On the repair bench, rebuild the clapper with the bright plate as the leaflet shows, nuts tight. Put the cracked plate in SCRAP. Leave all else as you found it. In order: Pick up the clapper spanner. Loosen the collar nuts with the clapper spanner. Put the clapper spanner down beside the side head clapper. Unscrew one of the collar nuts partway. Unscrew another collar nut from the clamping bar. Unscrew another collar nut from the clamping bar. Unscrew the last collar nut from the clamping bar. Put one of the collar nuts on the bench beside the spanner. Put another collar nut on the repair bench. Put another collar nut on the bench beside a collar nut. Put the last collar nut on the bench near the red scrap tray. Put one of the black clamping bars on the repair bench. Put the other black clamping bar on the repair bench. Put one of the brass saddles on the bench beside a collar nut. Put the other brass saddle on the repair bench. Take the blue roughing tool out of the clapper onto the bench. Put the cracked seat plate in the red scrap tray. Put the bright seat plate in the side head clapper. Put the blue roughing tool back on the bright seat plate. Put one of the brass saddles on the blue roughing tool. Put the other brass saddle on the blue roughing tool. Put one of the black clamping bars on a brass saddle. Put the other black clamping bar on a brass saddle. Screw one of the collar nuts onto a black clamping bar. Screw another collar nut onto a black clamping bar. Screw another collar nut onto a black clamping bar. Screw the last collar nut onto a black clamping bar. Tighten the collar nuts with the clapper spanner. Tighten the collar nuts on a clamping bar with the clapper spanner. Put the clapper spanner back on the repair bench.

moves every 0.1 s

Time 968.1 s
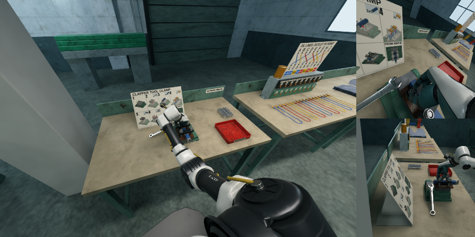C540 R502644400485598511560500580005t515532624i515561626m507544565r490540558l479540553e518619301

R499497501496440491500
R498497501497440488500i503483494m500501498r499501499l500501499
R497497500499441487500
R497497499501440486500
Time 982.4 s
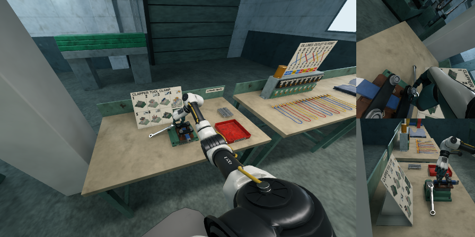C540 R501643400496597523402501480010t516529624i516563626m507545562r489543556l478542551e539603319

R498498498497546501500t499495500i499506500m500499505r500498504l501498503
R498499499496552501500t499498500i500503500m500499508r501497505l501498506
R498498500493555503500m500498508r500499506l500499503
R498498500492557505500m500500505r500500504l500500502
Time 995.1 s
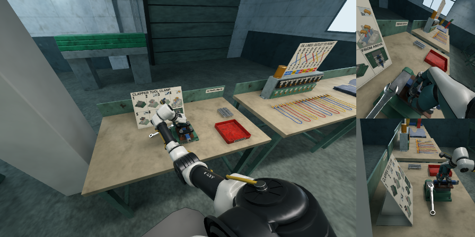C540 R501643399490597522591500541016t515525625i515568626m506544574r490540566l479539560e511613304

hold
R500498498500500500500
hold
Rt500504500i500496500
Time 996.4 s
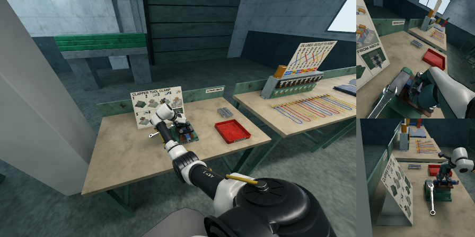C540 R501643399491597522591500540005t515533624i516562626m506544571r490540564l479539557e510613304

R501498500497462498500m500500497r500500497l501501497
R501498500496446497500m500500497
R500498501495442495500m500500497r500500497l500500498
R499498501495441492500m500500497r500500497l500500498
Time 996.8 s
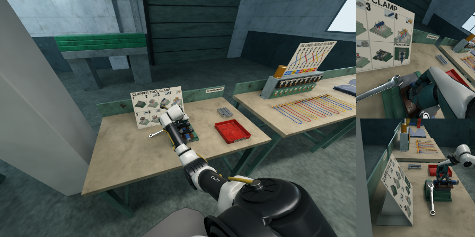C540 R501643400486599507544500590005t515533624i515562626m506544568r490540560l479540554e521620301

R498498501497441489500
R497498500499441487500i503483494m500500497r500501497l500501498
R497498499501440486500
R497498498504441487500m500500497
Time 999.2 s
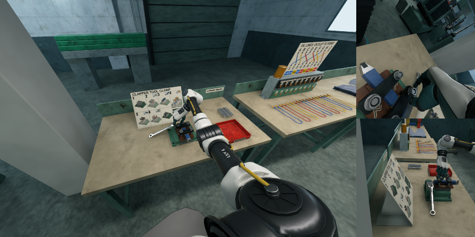C540 R501643399489597521411500454016t516525625i516568626m506545564r490542558l478541552e534594325

Rm500497506r500498507l501498506
Rt499499500m500499508r500500504
Rr500500504l500500503
Rr500500502l500500502
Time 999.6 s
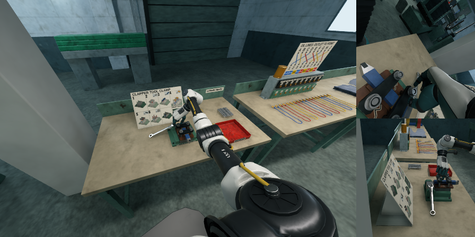C540 R501643399489597521411500454019t515523625i515570626m506543573r490541563l478540557e534594325

R500493498m500500502r500500502
R500486498
R500481498r500499501l501500501
R499482497r500499501
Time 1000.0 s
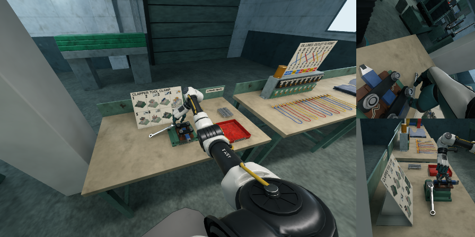C540 R501639400490597522411501454018t515523625i515570626m506543574r490541565l479539559e534593325

R499487497
Rr500500501
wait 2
Ri500501500
Rt500494501i500508502m499501508
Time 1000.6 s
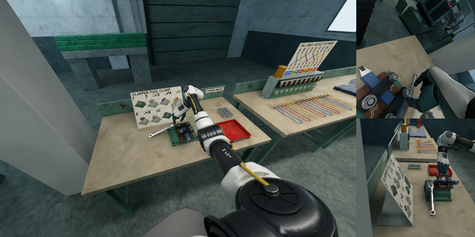C540 R501637399489597521411500454019t515523625i515570626m506543574r490540566l479539559e535593325

Rt500482501i500521501m499507527
Rt500471499i503527499m498531545
Rt500472497i507524497m501553540
Ri505514498m501549522
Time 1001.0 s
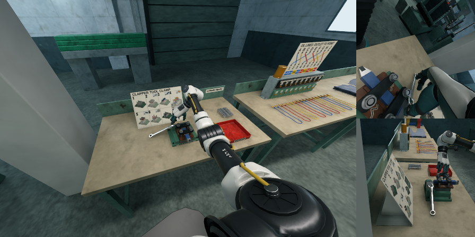C540 R501637399489597521411500454074t515496625i519599626m506572621r490540566l479539559e535593325

Ri504507498m501534504
Rt500497499m501516500
hold
Ri501503499
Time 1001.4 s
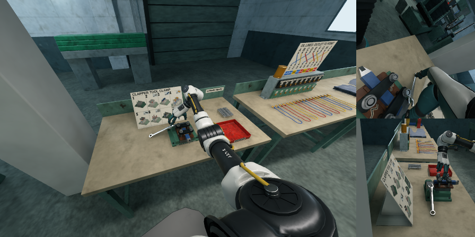C540 R501637399489597521411500454096t515488623i523602626m507606625r490540566l479539559e535593325

Rt500504501i501500500m500498500
R500498497500503500500t500518502i501490500m500488500
R501498494500507500500
R503498489500514500500t500513500i500492499m500488500
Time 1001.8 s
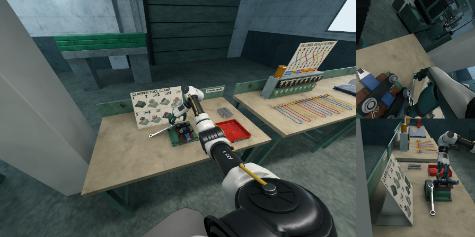C540 R501637398491597522408500460075t515504625i524592626m507595625r490540566l479539559e536596323

R504498485501521500500t500510500i500492499m500488500
R504498483501525500500t500513500i500489500m500488500
R503499482500526500500t500513500i500488500m500488500
R503498482500526500500t500510500i500488500m500488500
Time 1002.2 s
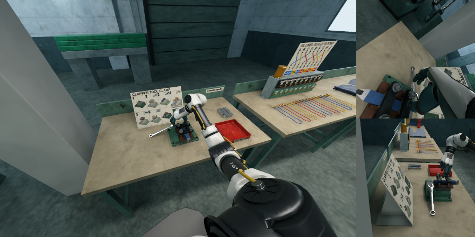C540 R503637393499597524400501492047t515518625i524579626m507580626r490540566l479539559e547608314

R502499482500526500500t500499500i500496500m500495500
R503498483500526500500t501511498i499493499m500494498r500500499l500500499
R503499483500527500500t500503500i500495500m500495500r500499500l500500501
R503498485500522500500t501515497i499492499m500492498r500500499l500500499
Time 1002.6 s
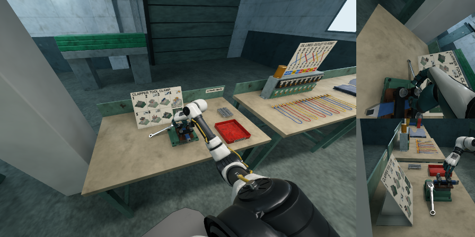C540 R505637386507597523404501528032t515525624i523571625m507572625r490540566l479539559e555616304

R502499489500516500500t500498501i500500501m500500501l501500500
R501498494500509500500i500501500m500500501r500500501l500500501
Rr500500501l500500501
R499499498500501500500t500497500
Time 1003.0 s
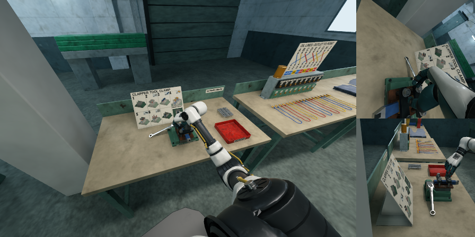C540 R506636384510597522408500538032t515524625i523571625m507571626r490540566l479539560e555619301

hold
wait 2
R500501499
R500505499
R500511500501500500500
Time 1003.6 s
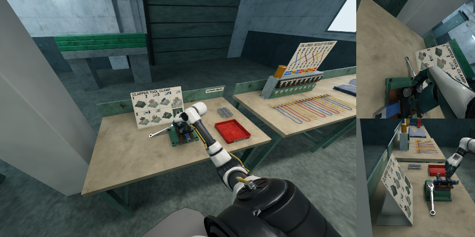C540 R506638384510597522408500538033t515523624i523571625m507571626r490540566l479539560e555620300

R499514500
R500512500
R500507499
hold
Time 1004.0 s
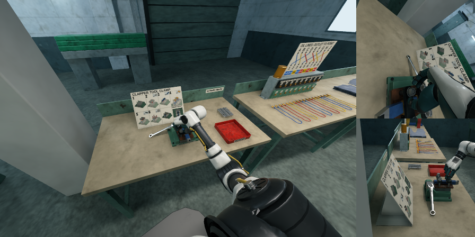C540 R506643385509597523408500538033t515523624i523571625m507571626r490540566l479539560e555621298

hold
hold
Rt500505500i500496500m500494500
hold
Rt500505500i500496500m500494499
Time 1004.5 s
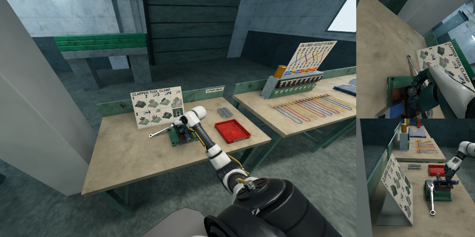C540 R506643385509597523408500538026t515526624i523568625m507566626r490540566l479539560e555621298

Rt500504500i500496500m500494499
Rt500504500i500496500m500495500
Rt500504500i500496500m500496500
Rt500504500i500496500m500495500
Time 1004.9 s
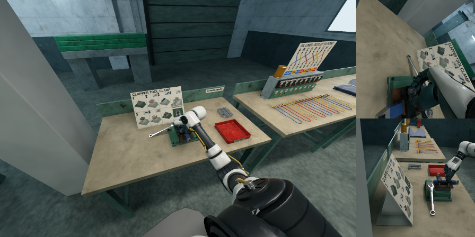C540 R506643385509597523408500538018t515530624i523564625m507561625r490540566l479539560e555621298

Rt500499500i500496500m499500500
Ri500498500m500501500
Rt500508498i500498499m500497498r500500499l500500499
Rt501514496i499496498m500493497r500500497l501500497
Rt501511497m500495498
Rt501511497m499495498r500500497l501501497
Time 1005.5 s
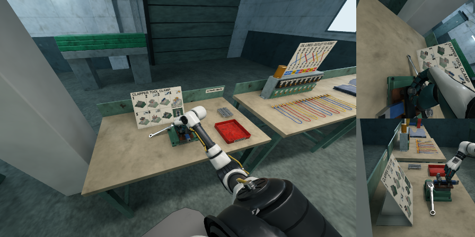C540 R506643385509597523408500538014t515532624i523562625m506560625r490540564l479539557e555621298

Ri500495499m499494498r500500497l501500497
Rl500500498
R499497499m500495498r500500497l500500498
R499495499t500511497l500500498
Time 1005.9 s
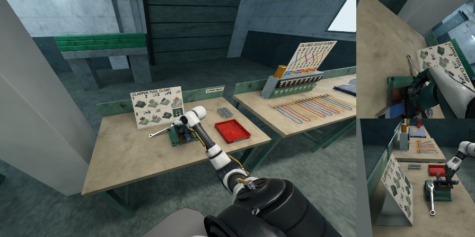C540 R506643385509597523408500538013t516532624i524561625m506559625r490540560l479540554e555621298

R499492499i499495498r500501497l500501498
R498489498t500512497i499494498l500501498
R498484498t500513496i498493498m500495498r500501498
R495480498t500515495r500501498l500501499
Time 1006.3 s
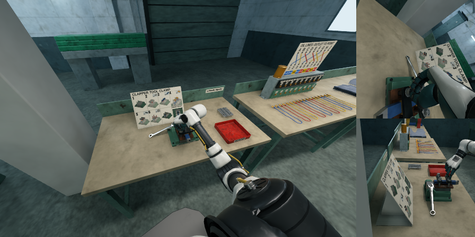C540 R505639384509597523408500538000t515541622i523557624m506554623r490541557l478541552e555620299

R484481500500498500500t501509497i499496499m500497499l500501499
R471483501500497500500t501504499m500497499r500501499
R458484502500496500500t499493504i501501502m501500502r500499510l501498508
R451483502500495499500t499494504i501500502m501500503
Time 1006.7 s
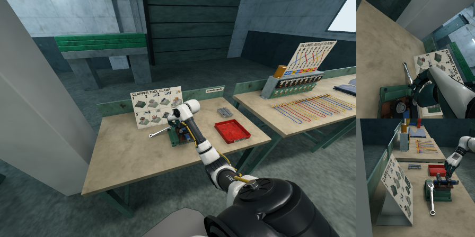C540 R496634385508597523406499535000t516543622i523556624m506553623r490541559l479541553e543620302

R449489501500494499500t499497503i501499501m500498502
R459495500500495500500t500503501i500495500m500497500
R479499499t500505500i500495500
R496498499t501506498i500497499m500497499r500500499
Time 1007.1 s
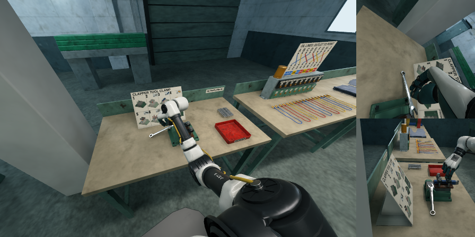C540 R481631386507597523404500529000t515541625i524552626m507551625r490540566l479539559e527618304

Rt501512496i499495498m499494498r500500497l500500498
R500498499t501511496i499497499m499493497r500500498
Rt500499500i501509502m499493494r500500498
Rt500480503i500525504m498486477r499500500
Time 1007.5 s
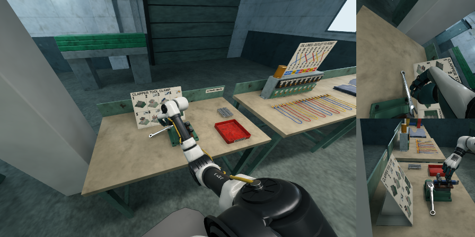C540 R481631386507597524404500530000t516541625i524556626m506548623r490540564l479539558e526618304

Rt498459502i496542501m499488461r500500501
Rt497454499i493537499m500498458r500500502l500500502
R500498498t500466496i494528495m501506474
Rt502481496i495515496m501505489
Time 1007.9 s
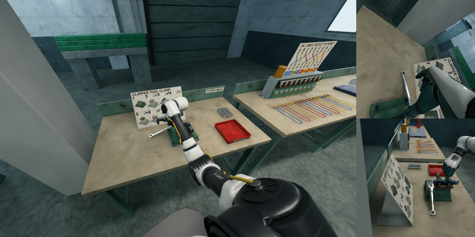C540 R481631386507597524404500530063t514494624i518601625m505542576r490540566l479539559e526618304

Rt501491498m501502497
Ri498502499m501501499
hold
R500498498500501500500t500514502i499491502
R502499498500505501500t500517502i499483502
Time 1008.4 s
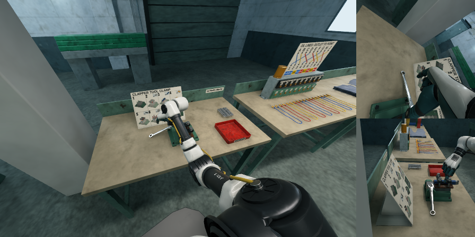C540 R481631386507597523405500531061t515495625i515600625m506543574r490540566l479539559e526618304

R505499498500512503500t500514501i500484501
R508500499499520505500t500509500i500489500
R510500499499525507500t500509500i500490500
R511501498499527507500t500511500i500489500
